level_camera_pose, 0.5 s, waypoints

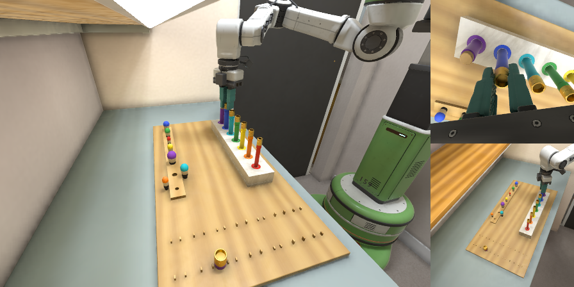R 45 233 670, 1 100 1, 72 0 -69, 20. Camera 1293, 1 51 86, 100 -1 0
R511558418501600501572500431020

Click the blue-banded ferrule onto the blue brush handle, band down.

R511561418500600500572500431030
